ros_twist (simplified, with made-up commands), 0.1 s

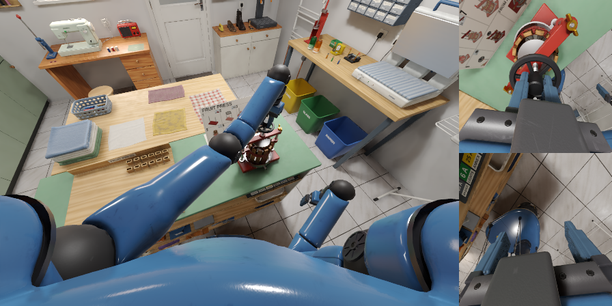R 300 -400 918, 0 0 -100, -34 -94 0, 94. L 614 -163 1158, 0 0 -100, -59 -80 0, 25. Base. Camera 101 1 1672, 56 1 -83, 1 -100 0

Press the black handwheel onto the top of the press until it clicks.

right_twist: {linear: {x: 0.000, y: 0.000, z: 0.000}, angular: {x: 0.00, y: 0.00, z: 0.00}}
right_gripper: {position: 0.094}
left_twist: {linear: {x: 0.005, y: 0.000, z: -0.038}, angular: {x: 0.00, y: 0.00, z: 0.00}}
left_gripper: {position: 0.000}
cmd_vel: {linear: {x: 0.000, y: 0.000}, angular: {z: 0.00}}
